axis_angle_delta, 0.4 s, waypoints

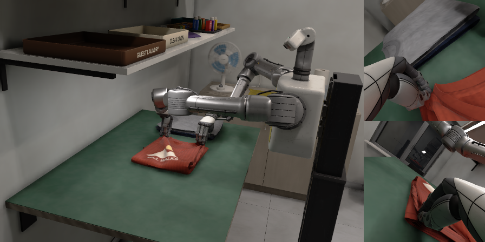R 465 -134 33, 4 47 -88, 7 88 47, 0, tips 19 50 132, 21 62 137, 6 55 134, -11 52 131. L 673 -139 31, -1 21 -98, -6 98 21, 0, tips 19 -52 131, 25 -60 136, 5 -59 136, -11 -53 131. Base. Camera -1 1450 720, 33 -88 -33, -93 -37 6

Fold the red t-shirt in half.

right position: 0.0 -0.4 0.3; rotation: 0.91 0.39 -0.16 0.1; gripper: 0.1; thumb: -0.2 -0.9 0.1; index: 0.3 -0.2 -0.2; middle: 0.0 0.6 0.1; ring: 0.0 0.8 0.0
left position: 0.0 -0.4 0.2; thumb: -0.2 1.1 0.3; index: 0.0 -0.1 0.0; middle: 0.1 -0.2 0.0; ring: 0.0 -0.9 0.0
base: 0.0 0.0 0.0
